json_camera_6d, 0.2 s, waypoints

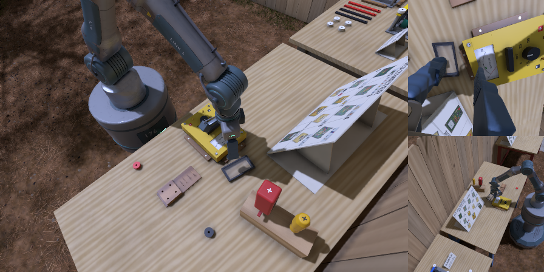R 82 6 714, 12 47 88, -14 -87 48, 58. Base. Camera 697, -13 -53 -84
{"arm": {"position": [0.082, 0.006, 0.714], "rotation": [-0.983, 0.178, 0.042, -0.136, -0.866, 0.482], "gripper": 0.058}, "base": [0.000, 0.000, 0.000]}

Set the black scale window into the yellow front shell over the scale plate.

{"arm": {"position": [0.113, 0.044, 0.711], "rotation": [-0.903, 0.413, -0.118, -0.419, -0.787, 0.453], "gripper": 0.068}, "base": [0.000, 0.000, 0.000]}
